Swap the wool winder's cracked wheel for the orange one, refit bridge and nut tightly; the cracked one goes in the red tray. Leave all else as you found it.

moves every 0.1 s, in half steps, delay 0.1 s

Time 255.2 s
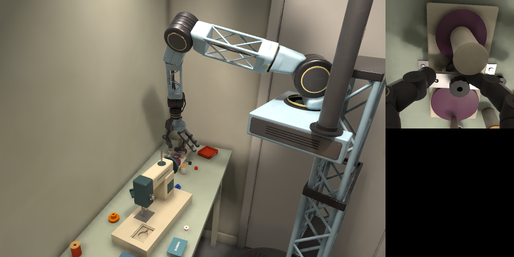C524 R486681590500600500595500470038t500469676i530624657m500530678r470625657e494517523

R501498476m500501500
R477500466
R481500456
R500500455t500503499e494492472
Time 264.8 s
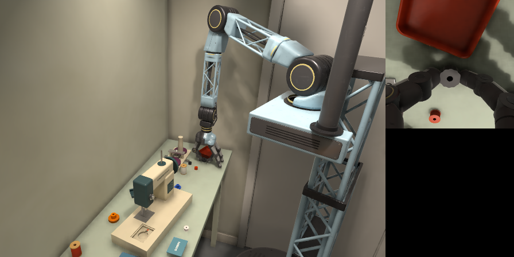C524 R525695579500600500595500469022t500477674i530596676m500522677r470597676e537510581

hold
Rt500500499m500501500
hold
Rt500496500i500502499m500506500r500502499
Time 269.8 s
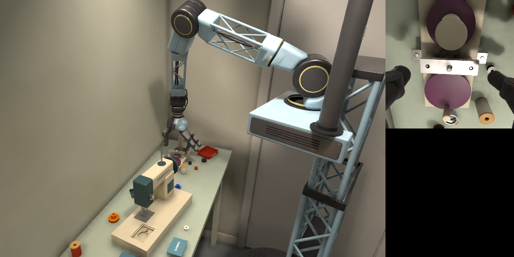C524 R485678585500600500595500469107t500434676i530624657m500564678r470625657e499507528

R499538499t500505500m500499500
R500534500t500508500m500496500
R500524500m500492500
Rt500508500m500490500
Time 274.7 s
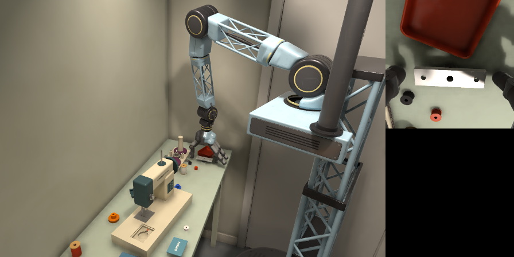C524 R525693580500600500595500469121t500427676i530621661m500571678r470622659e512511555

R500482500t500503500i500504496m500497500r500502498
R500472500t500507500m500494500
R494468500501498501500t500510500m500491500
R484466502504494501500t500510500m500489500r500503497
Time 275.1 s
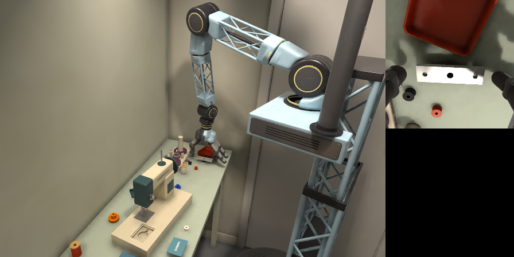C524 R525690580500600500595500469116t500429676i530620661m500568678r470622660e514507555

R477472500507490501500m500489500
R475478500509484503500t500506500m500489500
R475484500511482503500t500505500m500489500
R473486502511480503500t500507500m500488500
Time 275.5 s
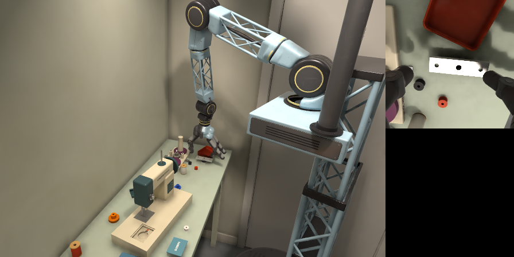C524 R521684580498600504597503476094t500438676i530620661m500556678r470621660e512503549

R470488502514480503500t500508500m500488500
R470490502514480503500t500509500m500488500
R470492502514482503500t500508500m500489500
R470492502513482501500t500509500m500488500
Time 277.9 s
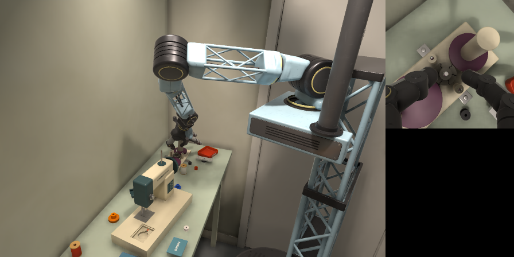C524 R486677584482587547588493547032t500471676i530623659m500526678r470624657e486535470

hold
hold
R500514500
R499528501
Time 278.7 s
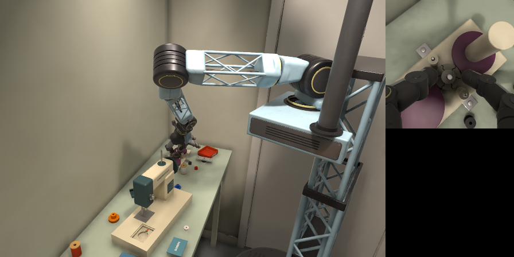C524 R485684585482586547588492547032t500472676i530623659m500526678r470624657e485543470

R499512499t500504500m500495500
Rt500504500m500495500
Rt500504500m500495500
Rt500504500m500495500
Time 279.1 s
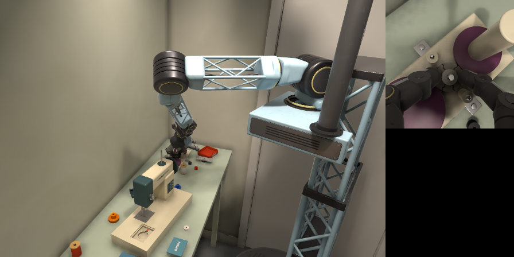C524 R485688585482586548588492547022t500476676i530622659m500521678r470624657e485547469

Rt500501500i500502498m500497499
R500494500t500505498i500499500m500491496r500496504
R501486501t500509496i500496503m500484493r500493506
R501466501t500511496i500493505m500483493r500493506
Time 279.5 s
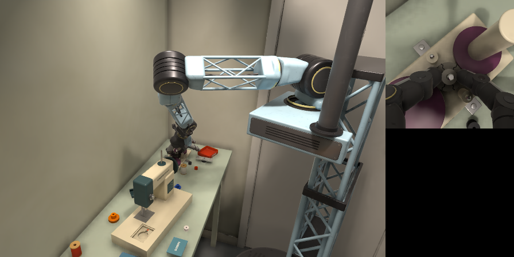C524 R485688585482586548588492547018t500477676i530621660m500519678r470624657e485547469

R500444500t500511496i500494504r500492506
R504432501i500496503r500492506
R514438506i500499500r500492506
R535458512500506500500i500501499m500483494r500492505
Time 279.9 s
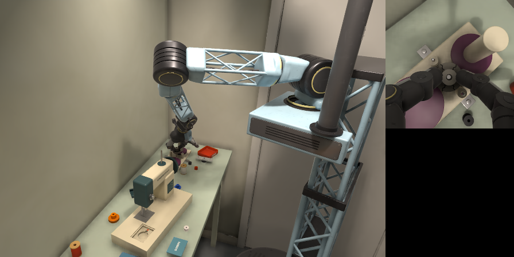C524 R486678585482586548588492547016t500479675i530608671m500518677r470614665e485538469

R565482522500512500500r500492505
R591502530500516500500i500503498r500493504
R604514537500520500500r500493504
R606518537500522500500
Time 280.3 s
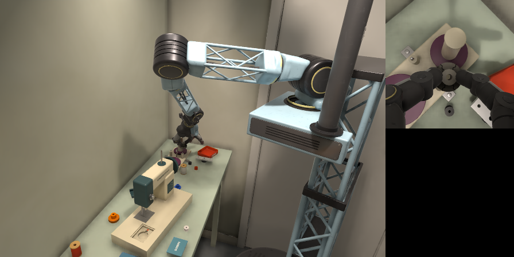C524 R497673589485586549591492541016t500479675i530604673m500517678r470605671e485535472

R609520537499522499500r500495502
R605520536499522499500
R601518534500520500500r500496501
R584514529500516500500r500496502
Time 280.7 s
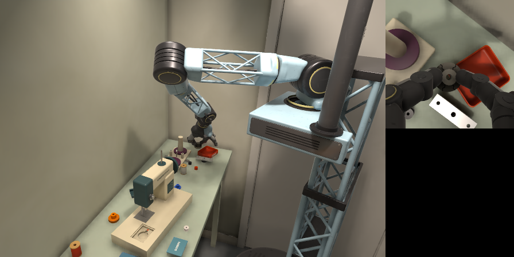C524 R519677596493586550596493527016t500479675i530604673m500517678r470598675e484542482

R561510521
R535504512501504499500
R516502504
hold
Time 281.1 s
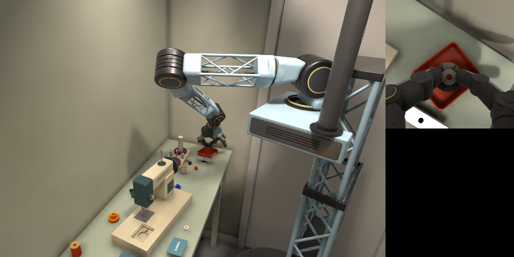C524 R532679601496586550598493520016t500479675i530605673m500517678r470595676e484548489

hold
hold
R499512501
R500526503
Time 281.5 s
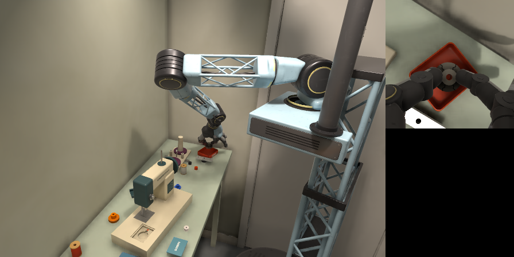C524 R532679601497586551598492520016t500479675i530605673m500517678r470594677e484549489

R500544503
R500552503
R499544501
R503528500t500508497i500502498m500487495
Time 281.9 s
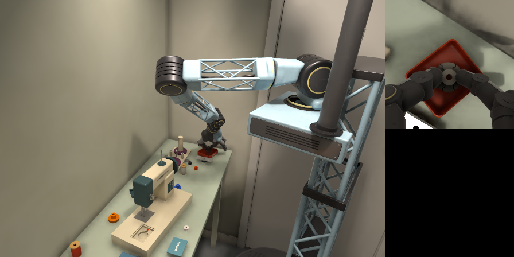C524 R532686601497586551598492520016t500479675i530605672m500517678r470594677e484556489

R500512500t500503499i500501499m500496498
Rt500499500i500501500m500501500
R500500500
Rt500499500
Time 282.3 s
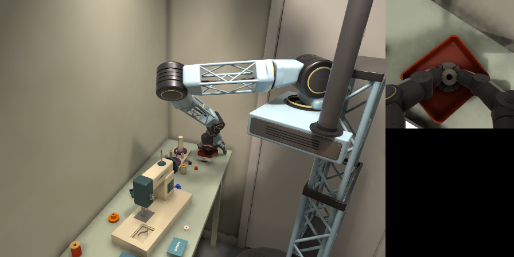C524 R532690601497586551598492520018t500478675i530602674m500519678r470594677e484559489

Rt500499500m500501500
Rt500497500m500503500r500502499
Rt500494500i500508495m500507500r500511494
Ri500514490m500505500r500518490
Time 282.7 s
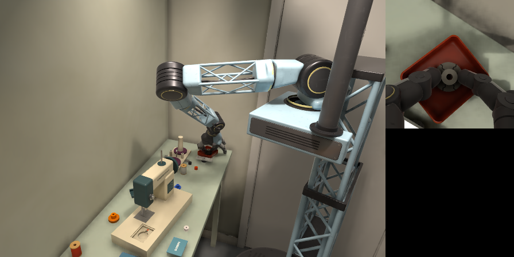C524 R532690601497586551598492520023t500476675i530605672m500521678r470595676e484559489

Rt500497500i500515489r500520488
Rt500500501i500510492r500518488
Rt500501500i500509493r500513490
hold
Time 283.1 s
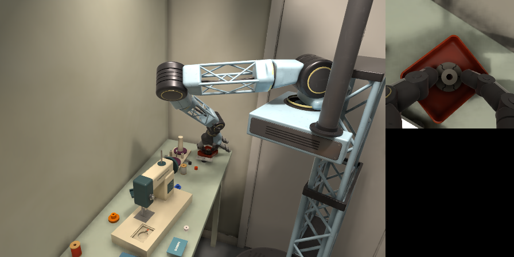C524 R532690601497586551598492520030t500472676i530620662m500525678r470619662e484559489

Ri500504496r500503497
Rr500504496
hold
R500492500t500499500m500501500
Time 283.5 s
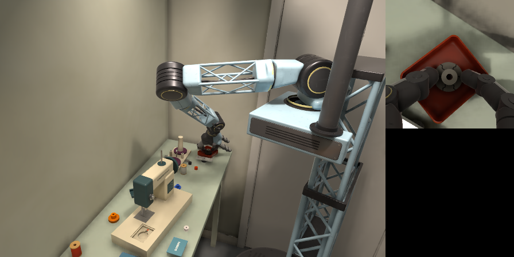C524 R532690601497586551598492520030t500473676i530624657m500525678r470621660e484559489

R500476500r500503497
R489458489
R470446471499498501500
R446442450497496500500r500503497
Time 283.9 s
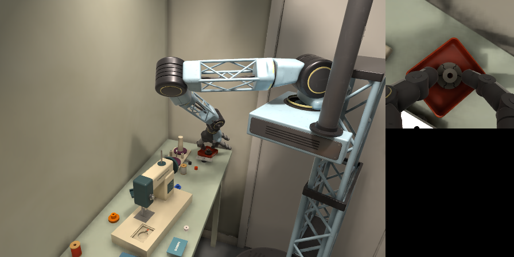C524 R531685600496586551598492520031t500472676i530625657m500526678r470620661e484555489

R432444436497494497500
R424446429496490496500r500503497
R422448426494486494500r500503497
R422448426494484494500r500503497
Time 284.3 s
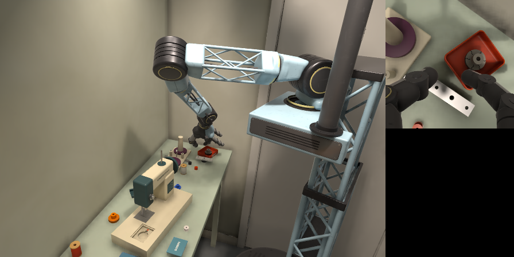C524 R517673587495587549596491525032t500472676i530625657m500526678r470619662e485537477

R422448426494484494500r500506494
R422448426494484494500
R423448427494484494500
R422450426494484494500
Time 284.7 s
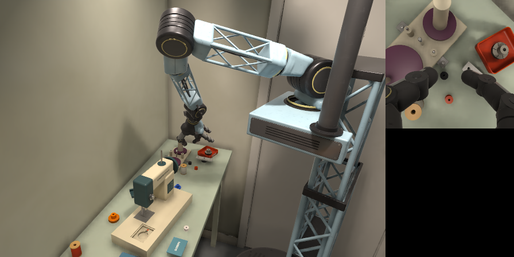C524 R501663572493589545592489536032t500472676i530625657m500526678r470618662e489516468

R423450424493484496500
R423454421493484496500
R426456419493484496500
R427458417494482497500
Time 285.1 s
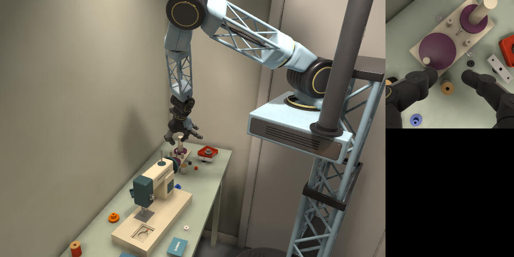C524 R486654556492591541587487547032t500472676i530625657m500526678r470619662e498494467

R427460414494482497500
R430464412493484496500e542424566
R431466410493484496500e537436568
R434472407493484496500e530454555
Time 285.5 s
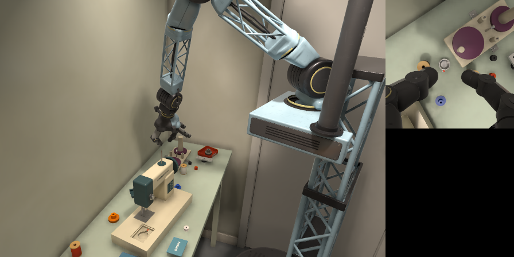C524 R471646539490593537581486557032t500472676i530625657m500526678r470619662e507477475

R436474403494482497500e523468542
R437476402494482497500
R440480402494482497500
R443484399494484497500
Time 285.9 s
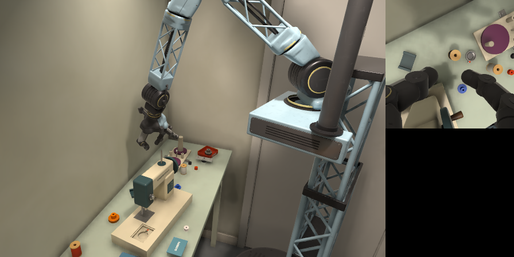C524 R458641519488594532573486567032t500472676i530625657m500526678r470619662e512470483

R445488396493484499500
R447490394494482500500e497506489
R450492394496482499500e493510482
R451494390496482499500e489514480
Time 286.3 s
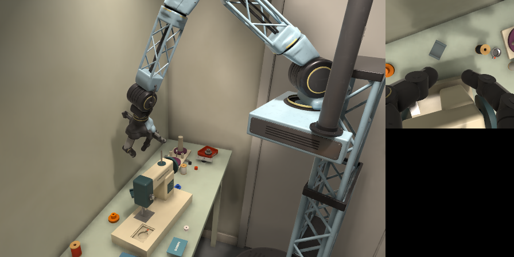C524 R447638498486595528564488576032t500472676i530625657m500526678r470619662e512469484

R450496392496482499500e487516482
R450502394494482500500e483524478
R452512394494482500500e477534475
R455532400494482500500e469546472
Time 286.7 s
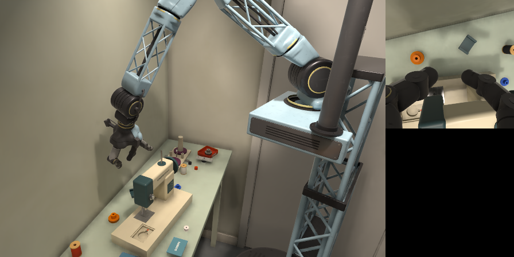C524 R437638476484596523555489583032t500472676i530625657m500526678r470619662e509473479

R458556408496484499500e462562468
R464578425497484500500
R473596442496488501500
R484606462496490501500
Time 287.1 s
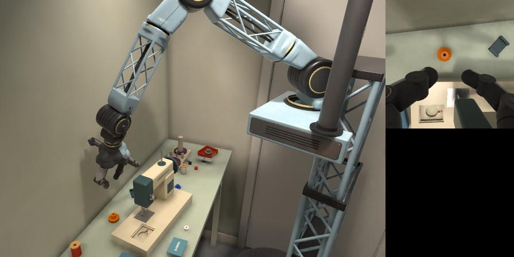C524 R429650459483597520545490589032t500472676i530625657m500526678r470619662e502485473

R490610479e464586462
R494596489e473574462
R497570494e483554472
R500540500e491530483
